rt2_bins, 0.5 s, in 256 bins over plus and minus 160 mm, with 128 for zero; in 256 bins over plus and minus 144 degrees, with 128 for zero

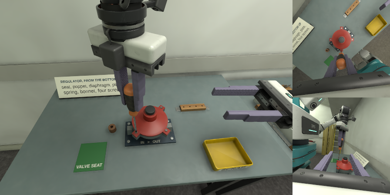R 375 -201 239, 0 100 0, 100 0 0, 71. L 367 35 249, 0 0 -100, -53 -85 -1, 29. Base. Head 0 46. Camera 150 0 489, 70 0 -72, 0 -100 0

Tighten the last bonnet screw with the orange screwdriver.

0 128 128 128 128 128 128 114 130 127 128 128 128 72 255 128 128 128 128 128
